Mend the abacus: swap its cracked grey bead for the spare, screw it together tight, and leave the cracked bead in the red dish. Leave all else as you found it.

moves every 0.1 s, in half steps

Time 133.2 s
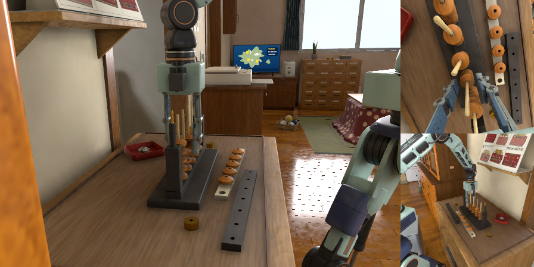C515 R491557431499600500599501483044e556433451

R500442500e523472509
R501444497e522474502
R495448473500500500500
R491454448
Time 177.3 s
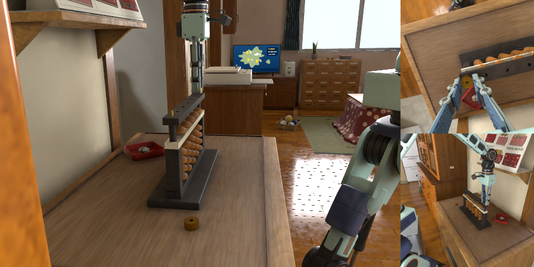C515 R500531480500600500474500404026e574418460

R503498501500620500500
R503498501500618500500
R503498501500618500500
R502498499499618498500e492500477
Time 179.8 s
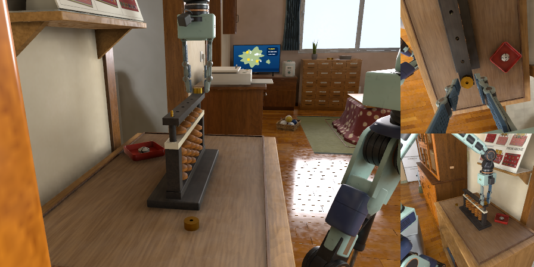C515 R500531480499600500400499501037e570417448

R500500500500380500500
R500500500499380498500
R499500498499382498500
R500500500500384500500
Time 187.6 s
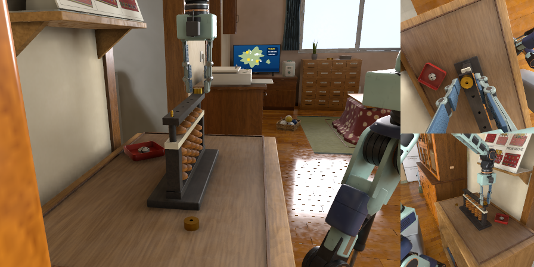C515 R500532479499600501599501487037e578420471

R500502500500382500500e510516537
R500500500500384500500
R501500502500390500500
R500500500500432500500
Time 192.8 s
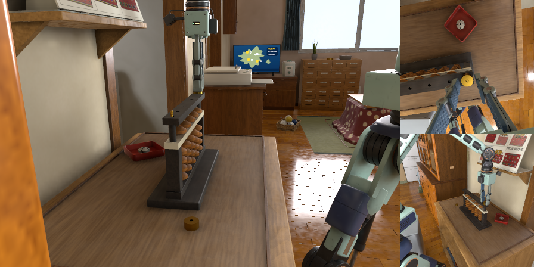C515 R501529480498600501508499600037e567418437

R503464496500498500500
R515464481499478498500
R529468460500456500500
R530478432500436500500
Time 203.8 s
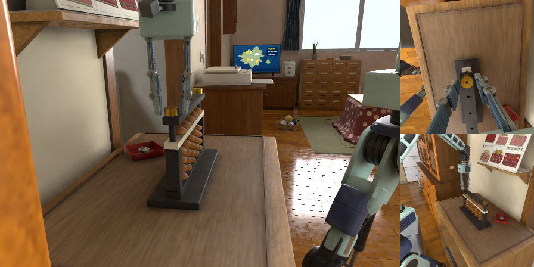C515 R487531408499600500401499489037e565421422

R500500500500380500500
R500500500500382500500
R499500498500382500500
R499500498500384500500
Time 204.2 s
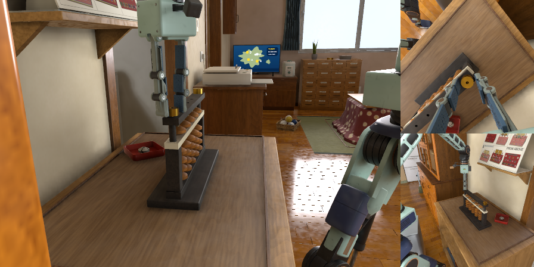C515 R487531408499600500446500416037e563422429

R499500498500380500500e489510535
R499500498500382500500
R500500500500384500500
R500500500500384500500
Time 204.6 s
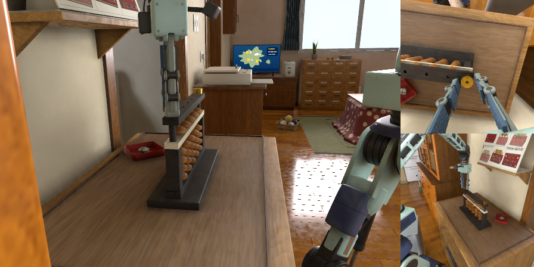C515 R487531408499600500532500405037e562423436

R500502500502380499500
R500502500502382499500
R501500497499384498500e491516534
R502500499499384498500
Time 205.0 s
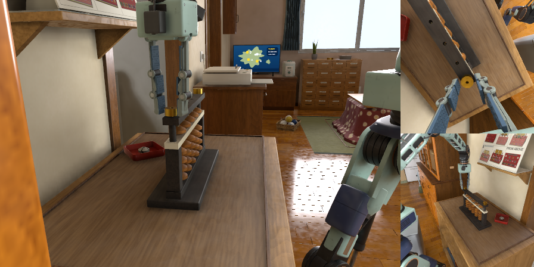C515 R487531407499600501590501456037e560426442

R501500502500382500500
R502500499500384500500
R502500499500380500500e491520534
R501502502500380500500
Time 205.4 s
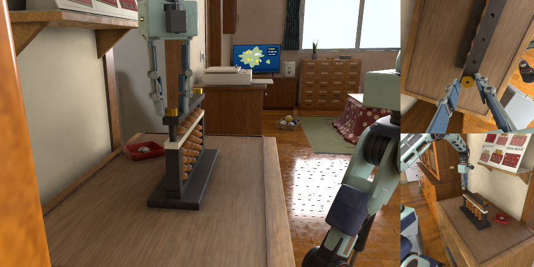C515 R487531407499600501585501553037e558430449

R501502502500382500500
R500500500500382500500
R501500502500392500500
R501500502500434500500
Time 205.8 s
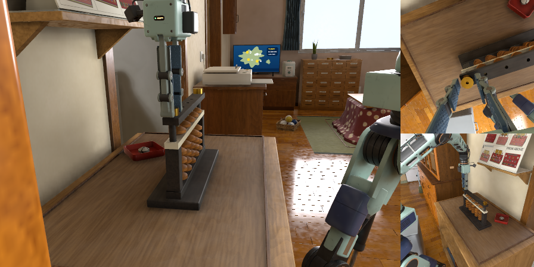C515 R488531408499600500515500599037e557434455

R500500500500474500480
hold
hold
hold
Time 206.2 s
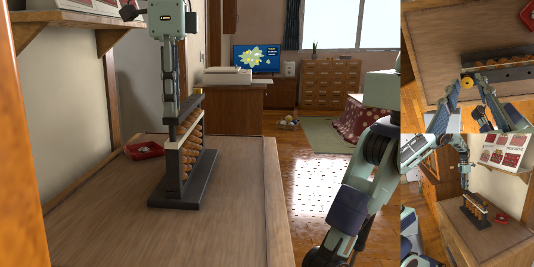C515 R488531408499600500503500600037e556435456

hold
hold
hold
hold
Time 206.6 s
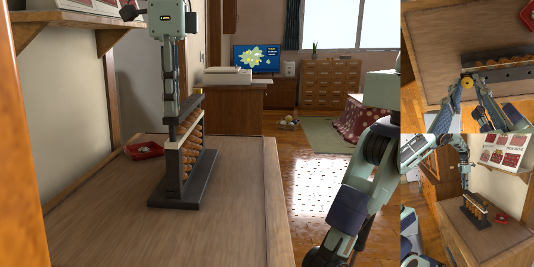C515 R488531408499600500503500600027e556435456

R500500500500508500500e497504504
R500500500500550500500
R500500500500596500500
R499500498500614500500
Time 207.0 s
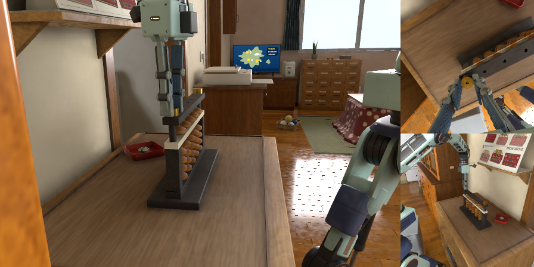C515 R488531408499600500549500587027e557433454

R499500498500618500500
R499500498500620500500e508482471
R499500498500618500500
R499500498500618500500
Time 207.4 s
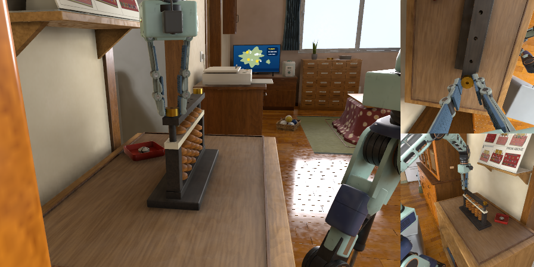C515 R487531408499600500599500517027e558429447

R499500498500620500500
R497500499500620500500
R497500499500616500500e507490474
R497500499500616500500
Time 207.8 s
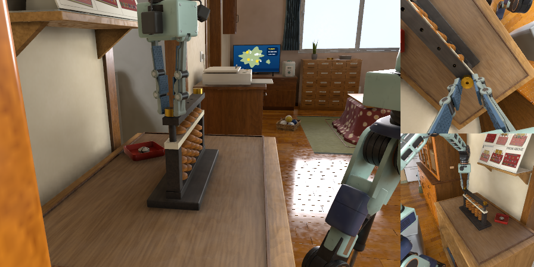C515 R487531408500600500574500433027e560425441

R497500499500620500500
R497500499500618500500
R498500501500620500500
R498500501501616502500e508492476
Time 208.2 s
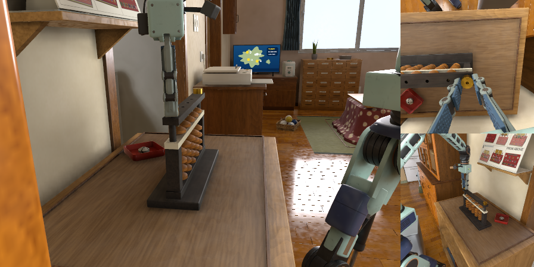C515 R487531408500600500494500400027e562423434

R498500501501618502500
R498500501500620500500
R498500501500620500500
R499500503500620500500
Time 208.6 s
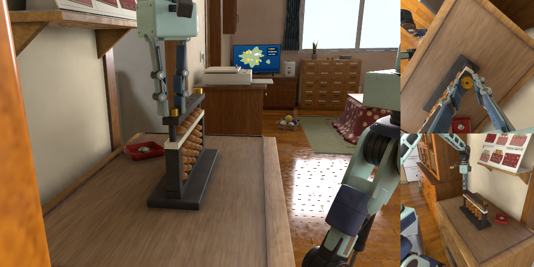C515 R487531408500600499418499442027e563422428

R499500503501616502500
R501500502501620502500
R501500502502620499500e506498472
R501500502502618499500
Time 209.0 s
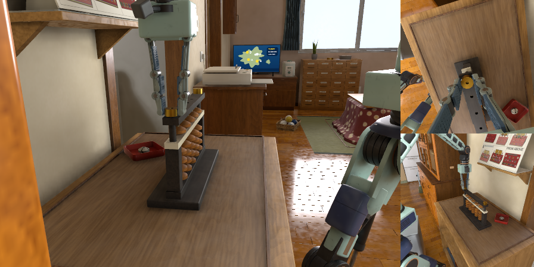C515 R487531408499600499404499527027e565421421

R501500502500610500510
R501500502500574500500
R500500500500526500500
R499500498502504499500
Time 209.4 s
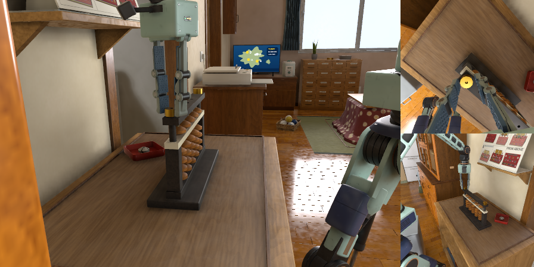C515 R487531409499600499425499566037e566421417

hold
R502500499500500500500
hold
hold
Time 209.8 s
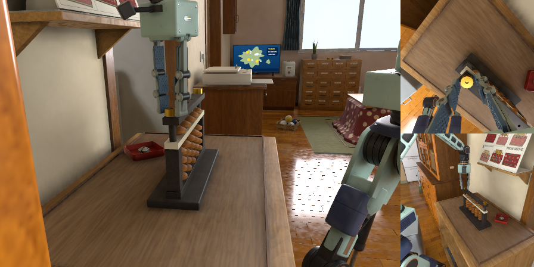C515 R487531408499600500425499566037e566421417

hold
R500500500500450500500
R500500500500400500500
R499500503500384500500
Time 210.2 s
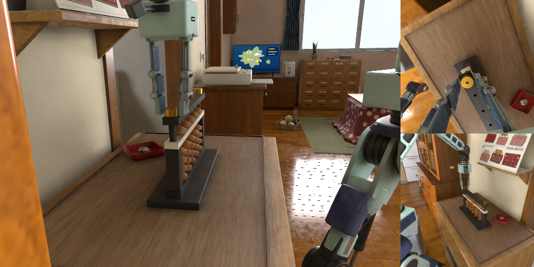C515 R487531408499600500403499525037e566421419

R498500501500380500500e492502536
R499500498500380500500
R500500500500382500500
R500500500500384500500
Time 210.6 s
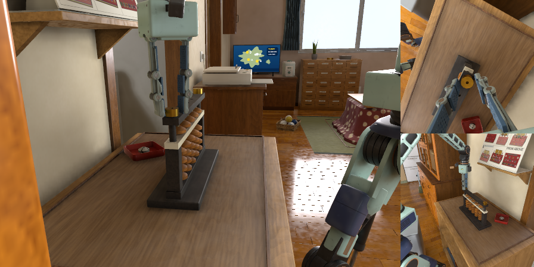C515 R487531408499600500414499449037e564421426

R498500501500382500500
R497500499500382500500e489508535
R499502498500382500500
R499502498500380500500
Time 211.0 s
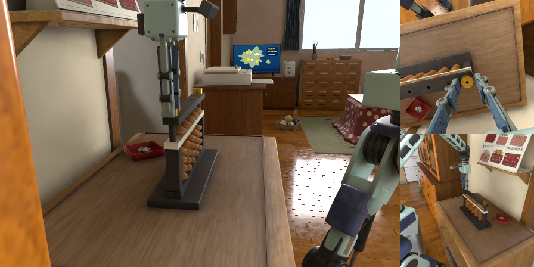C515 R487531408499600500497500400037e562423433

R501500497500382500500
R500498500500380500500
R500500500502382499500e490514532
R500502500500382500500
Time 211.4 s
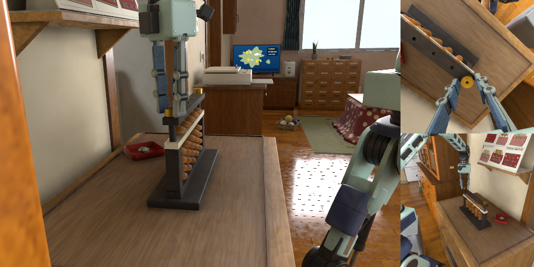C515 R487531408499600501570501428037e560425439

R502500499500384500500
R502500499500384500500
R502500499500380500500
R500502500500382500500
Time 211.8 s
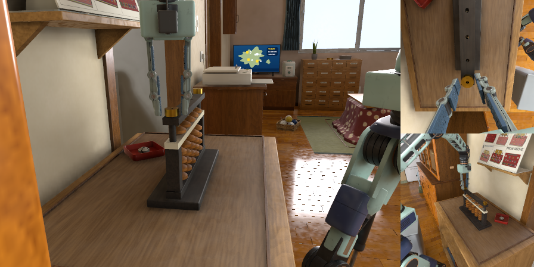C515 R487531407499600500598501520037e559428446

R503502501502382499500e489522535
R501500502502382499500
R501500502500380500500
R500500500500380500500
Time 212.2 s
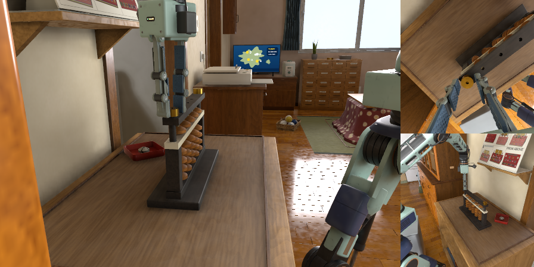C515 R488531407499600500546500589037e557432453

R500500500500390500500
R500502500500430500500
R501500502500474500480
hold
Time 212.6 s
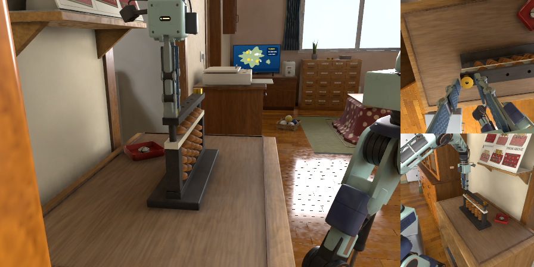C515 R488531408498600500505500600032e556435456

R500500500
hold
hold
hold
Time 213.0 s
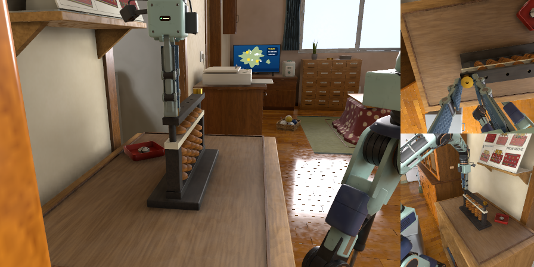C515 R488531408498600500505500600026e556434456

R500502500500510500500
R500502500500550500500e501496493
R499502498500594500500
R499502498500614500500
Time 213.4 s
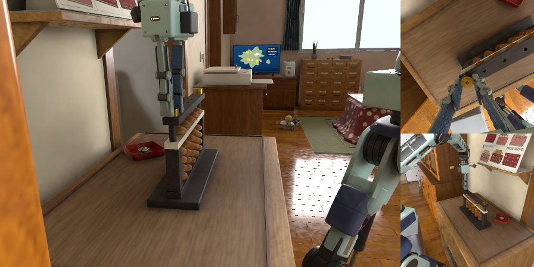C515 R488531407499600500550500586026e557433454

R499502498500620500500
R499500498500620500500
R497500499500620500500
R497500499500616500500e507486474
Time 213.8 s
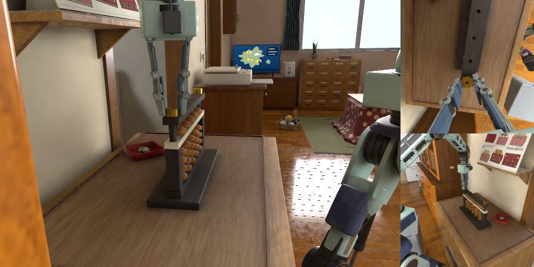C515 R487531407500600501599500515026e559428447

R497500499500618500500
R497500499500620500500
R498500501501618502500
R498500501501616502500
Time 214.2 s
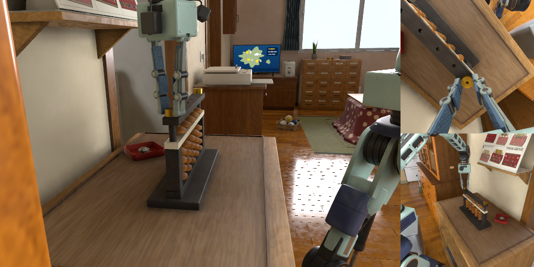C515 R487531408500600500573500432026e560425440

R498500501500618500500e507490474
R500500500500620500500
R500500500500620500500
R500500500500620500500
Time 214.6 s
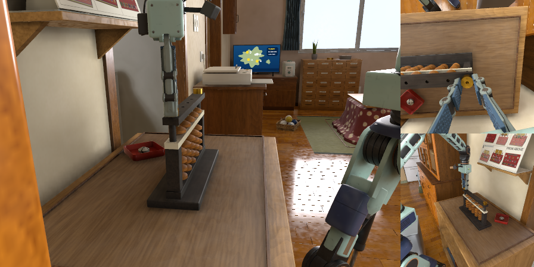C515 R487531408500600500492500400026e562423434

R500500500500620500500e507494474
R501500502500616500500
R501500502500618500500
R501500502500618500500
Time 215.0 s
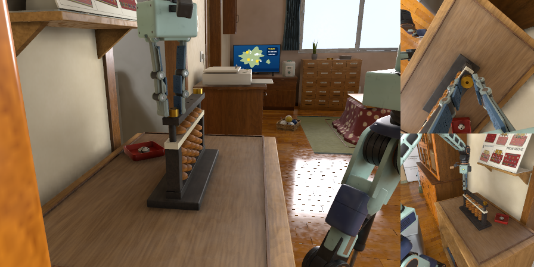C515 R487531408499600499417499444026e564422428

R501500502500620500500
R500500500500618500500
R500500500502620499500e506500472
R500500500502616499500
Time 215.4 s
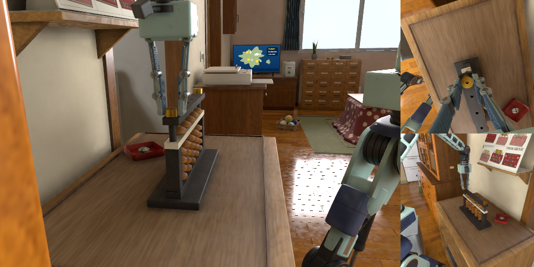C515 R487531408499600500405499530026e565421421

R500500500500612500510
R500500500500570500500
R500500500500528500500
R500502500502506499500
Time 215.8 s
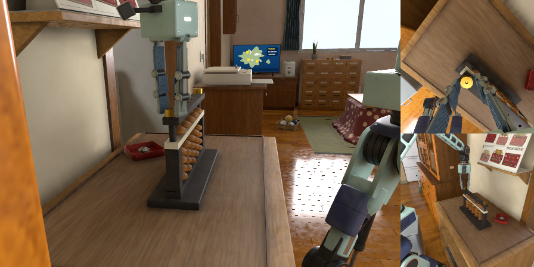C515 R487531408499600500426499568037e566421417

hold
hold
R501500502
hold
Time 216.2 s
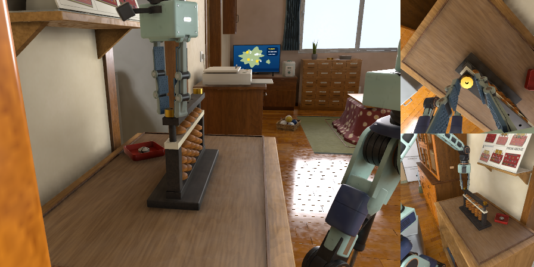C515 R487531408499600500426499568037e566421417

hold
R500500500500450500500
R500500500500400500500
R498500501500382500500
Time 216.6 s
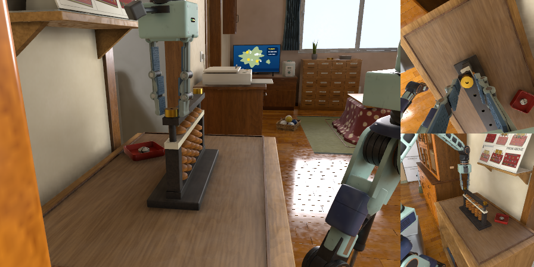C515 R487531408499600500403499526037e565421419

R500500500500384500500
R500500500499382498500e491502539
R500500500499382498500
R498500501500382500500
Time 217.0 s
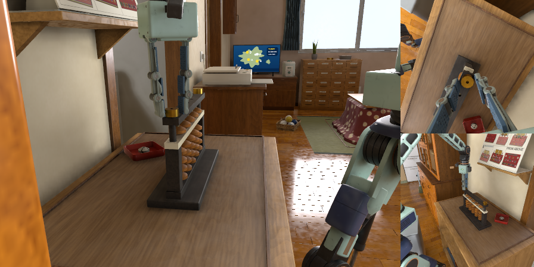C515 R487531408500600500419500442037e564422426

R499500498500380500500
R499500498500380500500
R499500498500380500500
R499500498500382500500e489510535
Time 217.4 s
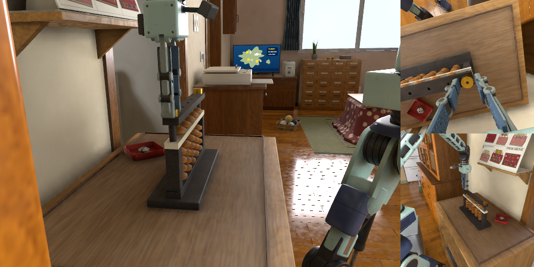C515 R487531408499600500495500400037e562422432

R499500498499380498500
R500500500499380498500
R500500500500380500500
R502500499500382500500
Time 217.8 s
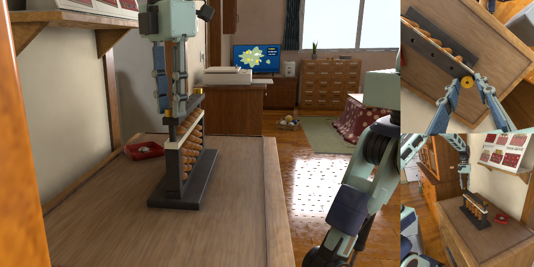C515 R487531408500600500567500426037e560425439

R502500499500382500500
R500502500500382500500e491516534
R500500500500380500500
R500500500500384500500
